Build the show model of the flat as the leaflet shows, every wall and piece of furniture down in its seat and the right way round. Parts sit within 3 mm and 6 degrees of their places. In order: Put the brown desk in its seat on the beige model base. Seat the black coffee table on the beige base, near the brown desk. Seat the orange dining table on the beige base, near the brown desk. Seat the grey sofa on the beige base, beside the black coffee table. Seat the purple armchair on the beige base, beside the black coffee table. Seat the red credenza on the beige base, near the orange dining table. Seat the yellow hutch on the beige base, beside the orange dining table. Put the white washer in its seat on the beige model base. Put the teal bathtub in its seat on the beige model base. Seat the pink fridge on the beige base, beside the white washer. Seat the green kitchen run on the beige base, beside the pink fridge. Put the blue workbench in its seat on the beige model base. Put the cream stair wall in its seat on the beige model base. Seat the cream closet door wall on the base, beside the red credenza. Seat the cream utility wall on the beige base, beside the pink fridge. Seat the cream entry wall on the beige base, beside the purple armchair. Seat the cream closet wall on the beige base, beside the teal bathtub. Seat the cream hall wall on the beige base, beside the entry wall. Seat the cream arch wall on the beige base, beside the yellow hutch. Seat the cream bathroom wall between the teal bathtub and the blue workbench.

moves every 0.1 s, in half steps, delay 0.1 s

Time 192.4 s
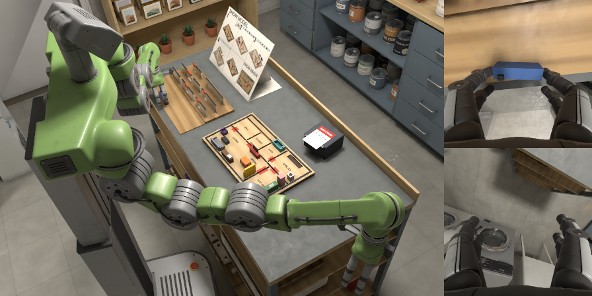C547 R571765381500600500560500580126t518426647i518574647m482574647r482426647e498718399 L395830647500600500533500406076t518546647i518454647m482447647r482553647e399744574

Li500515499
hold
hold
L500486497e501504496
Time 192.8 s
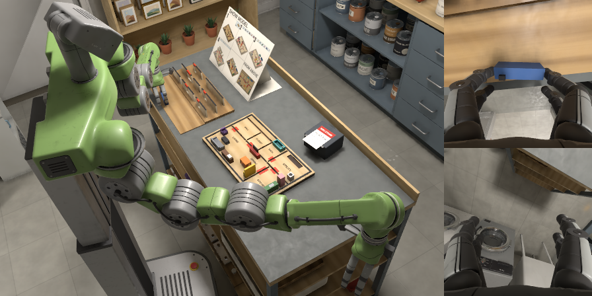C547 R571765381500600500560500580126t518426647i518574647m482574647r482426647e498718399 L395830647500600500533500406076t518547647i518456647m482447647r482553647e399744574

L501468496e502508489
L509442489e507512477
L521420479e512506468
L547416459498498499500
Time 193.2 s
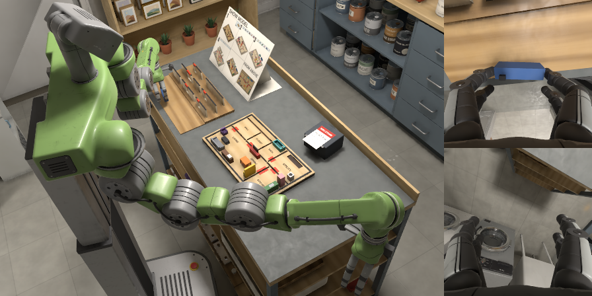C547 R571765382500600500560500580126t518426647i518574647m482574647r482426647e498718399 L397822646500600500533501406076t518548647i518456647m482447647r482553647e400746571

L571426440
L589450426498496499500
L601468418
L605488414497496500500
